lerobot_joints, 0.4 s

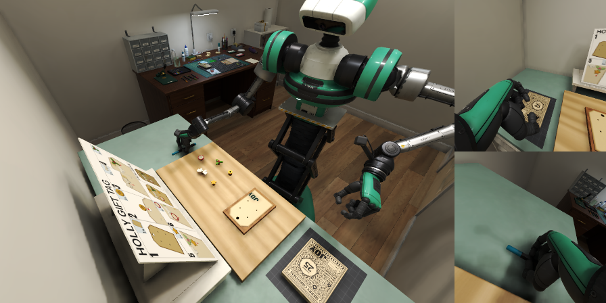R joints 22 19 -7 85 -19 -98 100, 511 -408 849, 21 -4 -98, -15 -99 0, 2, tips 19 34 107, 19 57 108, 7 45 62, -10 44 55, -22 42 50. L joints 24 92 -43 129 11 -39 128, 490 304 1020, 50 -42 -76, -79 -57 -20, 14, tips 17 -26 106, 17 -68 108, 7 -43 74, -10 -40 66, -21 -39 60. Torso joints 324. Base. Camera 953 272 1543, -56 -48 -67, -65 76 0
{"right_j1.pos": 22.5, "right_j2.pos": 18.8, "right_j3.pos": -6.6, "right_j4.pos": 84.7, "right_j5.pos": -19.0, "right_j6.pos": -98.1, "right_j7.pos": 100.3, "right_grip.pos": 2, "right_thumb_x.pos": 18.7, "right_thumb_y.pos": 34.2, "right_thumb_z.pos": 107.0, "right_index_x.pos": 18.6, "right_index_y.pos": 57.3, "right_index_z.pos": 108.5, "right_middle_x.pos": 6.6, "right_middle_y.pos": 45.1, "right_middle_z.pos": 62.4, "right_ring_x.pos": -10.4, "right_ring_y.pos": 43.7, "right_ring_z.pos": 55.2, "right_little_x.pos": -22.3, "right_little_y.pos": 42.3, "right_little_z.pos": 50.3, "left_j1.pos": 23.7, "left_j2.pos": 92.0, "left_j3.pos": -42.5, "left_j4.pos": 129.2, "left_j5.pos": 11.2, "left_j6.pos": -38.7, "left_j7.pos": 128.1, "left_grip.pos": 15, "left_thumb_x.pos": 17.0, "left_thumb_y.pos": -26.3, "left_thumb_z.pos": 106.1, "left_index_x.pos": 17.4, "left_index_y.pos": -67.5, "left_index_z.pos": 108.1, "left_middle_x.pos": 6.5, "left_middle_y.pos": -43.3, "left_middle_z.pos": 74.0, "left_ring_x.pos": -9.6, "left_ring_y.pos": -39.9, "left_ring_z.pos": 65.8, "left_little_x.pos": -21.4, "left_little_y.pos": -38.7, "left_little_z.pos": 59.5, "t1.pos": 323.6, "forward.pos": 0.0, "left.pos": 0.0, "turn_left.pos": 0.0}

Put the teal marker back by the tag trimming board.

{"right_j1.pos": 22.4, "right_j2.pos": 18.7, "right_j3.pos": -6.6, "right_j4.pos": 84.6, "right_j5.pos": -19.0, "right_j6.pos": -98.0, "right_j7.pos": 100.3, "right_grip.pos": 17, "right_thumb_x.pos": 17.6, "right_thumb_y.pos": 23.7, "right_thumb_z.pos": 106.5, "right_index_x.pos": 17.1, "right_index_y.pos": 68.7, "right_index_z.pos": 107.5, "right_middle_x.pos": 6.6, "right_middle_y.pos": 44.1, "right_middle_z.pos": 67.9, "right_ring_x.pos": -10.4, "right_ring_y.pos": 42.2, "right_ring_z.pos": 59.2, "right_little_x.pos": -21.3, "right_little_y.pos": 39.8, "right_little_z.pos": 53.3, "left_j1.pos": 23.7, "left_j2.pos": 92.1, "left_j3.pos": -42.5, "left_j4.pos": 129.2, "left_j5.pos": 11.2, "left_j6.pos": -38.7, "left_j7.pos": 128.1, "left_grip.pos": 15, "left_thumb_x.pos": 16.7, "left_thumb_y.pos": -25.5, "left_thumb_z.pos": 106.7, "left_index_x.pos": 17.4, "left_index_y.pos": -67.5, "left_index_z.pos": 108.2, "left_middle_x.pos": 6.5, "left_middle_y.pos": -43.3, "left_middle_z.pos": 74.1, "left_ring_x.pos": -9.7, "left_ring_y.pos": -39.8, "left_ring_z.pos": 65.7, "left_little_x.pos": -21.4, "left_little_y.pos": -38.5, "left_little_z.pos": 59.6, "t1.pos": 323.5, "forward.pos": -0.1, "left.pos": 0.0, "turn_left.pos": 0.0}
